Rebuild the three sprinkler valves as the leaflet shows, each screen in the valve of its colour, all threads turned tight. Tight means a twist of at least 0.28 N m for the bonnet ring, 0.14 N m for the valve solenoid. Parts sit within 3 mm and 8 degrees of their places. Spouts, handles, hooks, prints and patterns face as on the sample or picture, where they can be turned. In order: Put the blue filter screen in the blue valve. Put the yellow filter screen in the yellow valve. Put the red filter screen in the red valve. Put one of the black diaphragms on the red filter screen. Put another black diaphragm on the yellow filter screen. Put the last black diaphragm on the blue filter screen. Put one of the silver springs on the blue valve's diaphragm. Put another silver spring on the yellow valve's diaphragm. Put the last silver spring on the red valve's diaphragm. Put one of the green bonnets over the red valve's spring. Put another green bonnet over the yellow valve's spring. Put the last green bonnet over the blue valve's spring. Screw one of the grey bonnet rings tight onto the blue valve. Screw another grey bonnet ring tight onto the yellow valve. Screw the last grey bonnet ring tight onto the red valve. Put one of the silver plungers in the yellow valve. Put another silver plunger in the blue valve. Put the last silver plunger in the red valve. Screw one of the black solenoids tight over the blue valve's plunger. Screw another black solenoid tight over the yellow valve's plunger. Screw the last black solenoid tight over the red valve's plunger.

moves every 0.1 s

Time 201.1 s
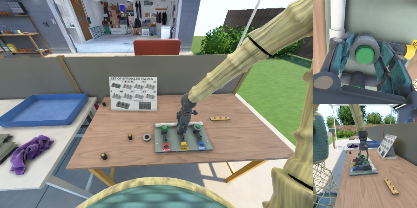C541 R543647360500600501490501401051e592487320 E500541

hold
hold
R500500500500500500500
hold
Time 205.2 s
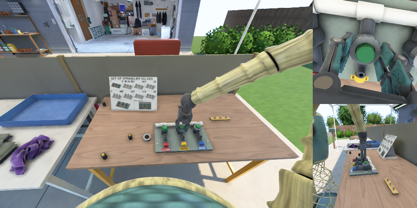C541 R542647360500600500600500492051e619504321 E500541

hold
hold
hold
R500500501500505500500
R500500501500510500500
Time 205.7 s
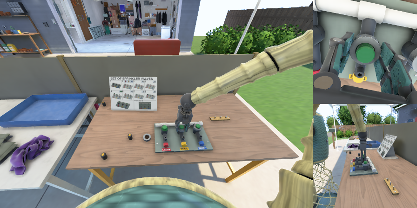C541 R542647360500600500600500492051e618504322 E500541

R500500501500507500500
hold
hold
R500500500500503500510
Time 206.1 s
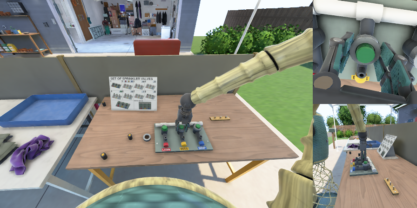C541 R542647360500600500599500487051e618503322 E500541

hold
hold
hold
R500495500
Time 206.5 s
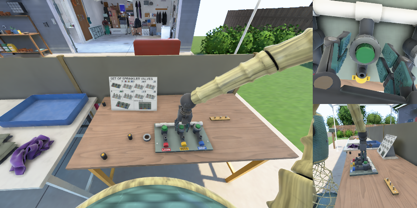C541 R542647360500600500599500485061e617503321 E500541

R500486500e508497492
R493480499499490500516
R481480497499472500500
R466484496500461500500e492503509
